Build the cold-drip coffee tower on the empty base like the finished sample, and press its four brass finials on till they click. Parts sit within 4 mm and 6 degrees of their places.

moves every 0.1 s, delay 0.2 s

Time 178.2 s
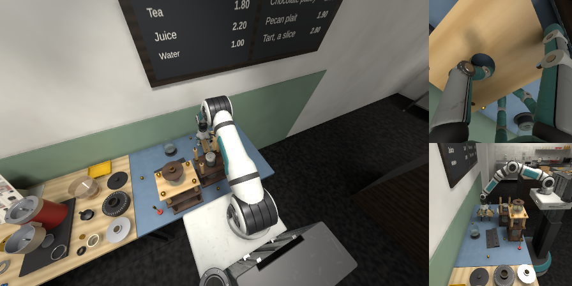C552 R482721426500600500405500469051t500467645i603467637m517529645r483529645l397467637e506589357 E475552

R491445497499522500500i493502504m490471486r510471486l507502504
R493445495499524500500
R496445493500525499500
R499445489500525499500
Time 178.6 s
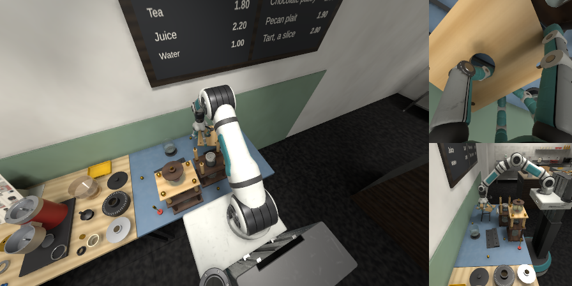C552 R478698425500600499400500502051t500467645i603467637m517529645r483529645l397467637e506574350 E475552

R502446485499525500500m491471486r509471486
R506449480499525500500
R510453476499525499500m492471486
R512459470499524499500
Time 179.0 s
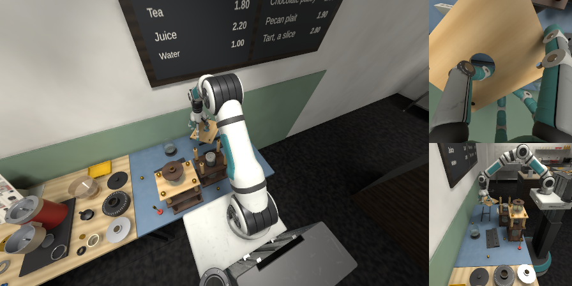C552 R477674419500600499408500539051t500467645i603467637m517529645r482529645l397467637e509560340 E475552

R514466464499523499500m493470486r508471486
R516475458499522499500
R517483453499521499500
R517491450499520499500m494471486r507471486
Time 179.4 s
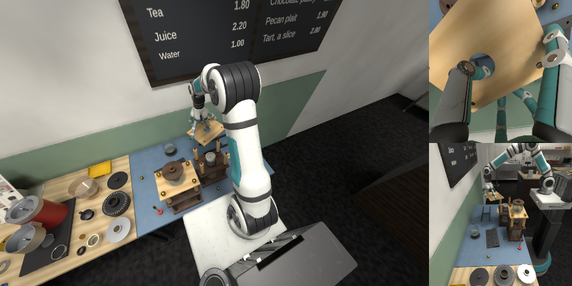C552 R483658406500600499428501569051t500466645i603467637m517528645r482528645l397467637e514547326 E475552

R517498451499518500500
R515504458499514500500
R511509469499510499500r506471487
R507512482499506499500m495470487r505471487
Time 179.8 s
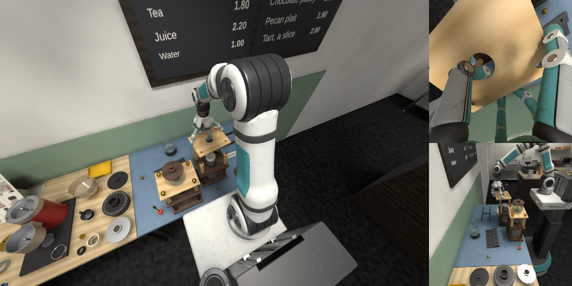C552 R489656385500600498451502587051t500466645i603467637m518528645r482528645l397467637e520537310 E475552

R504513492499503500500
R502508498
R501502499499500500500
hold
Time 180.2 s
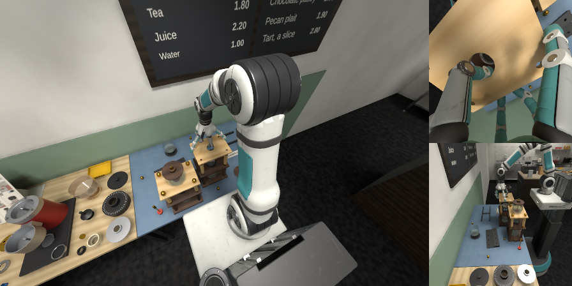C552 R492661378501600498458502591051t500466645i602467637m518528645r482528645l397467637e522535305 E475552

Rm496470487r504470487
hold
R501501500
R501503501m497470487r503470487
R501504501
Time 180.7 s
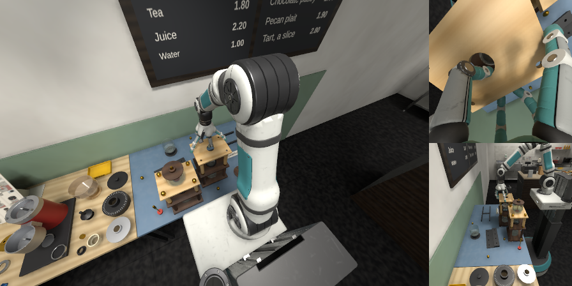C552 R491661378501600497458503591051t500466645i602467637m518528645r482528645l397467637e521535306 E475552

R501504500
R501505500
R501505499500501500500m498470487r502470487
R501504499
